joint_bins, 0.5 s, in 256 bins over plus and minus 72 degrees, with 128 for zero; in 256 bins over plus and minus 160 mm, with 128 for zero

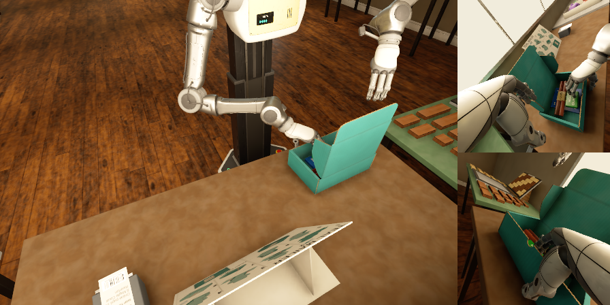R joints 6 25 -52 111 8 -43 22, 470 -11 840, 13 23 -96, 73 63 25, 70, tips 12 8 134, 25 94 135, 7 95 135, -12 94 131. L joints 73 78 -101 140 26 -40 68, 497 184 1071, 2 -2 -100, -77 64 -3, 70, tips 12 -8 134, 25 -94 136, 6 -94 135, -11 -95 132. Torso joints 866. Base. Camera 1080 -537 1595, -68 21 -70, 37 93 -8

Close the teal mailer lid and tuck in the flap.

128 128 128 127 128 129 128 164 128 128 128 128 128 128 127 127 127 128 128 128 135 114 138 129 127 92 164 171 128 128 128 128 128 128 128 128 128 128 128 128 130 128 128 128
